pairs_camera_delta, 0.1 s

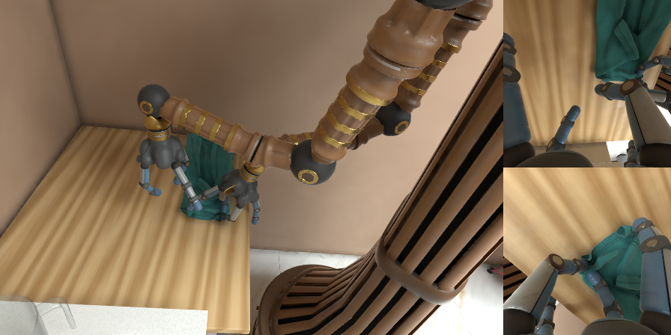R -92 155 1080, -45 72 53, -15 -64 75, 3, tips 0 -12 174, 115 0 177, 0 11 172, -116 0 177. L -254 54 981, -5 78 63, 69 -43 59, 48, tips 0 34 179, 146 0 157, 0 -34 179, -146 0 157. Camera 827, 12 -77 -63

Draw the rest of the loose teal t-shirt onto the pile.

R: position x=+0 y=+2 z=+3 rotation rx=+0.1 ry=+0.1 rz=-0.1 grip=-3 thumb thumb_x=+0 thumb_y=+4 thumb_z=-2 index index_x=+0 index_y=+0 index_z=+0 middle middle_x=-1 middle_y=-6 middle_z=-3 ring ring_x=+0 ring_y=+0 ring_z=+0 | L: position x=+5 y=+13 z=+20 rotation rx=+0.3 ry=-0.1 rz=+0.1 grip=+1 thumb thumb_x=+0 thumb_y=+0 thumb_z=+0 index index_x=+0 index_y=+0 index_z=+0 middle middle_x=+0 middle_y=+0 middle_z=+0 ring ring_x=+0 ring_y=+0 ring_z=+1
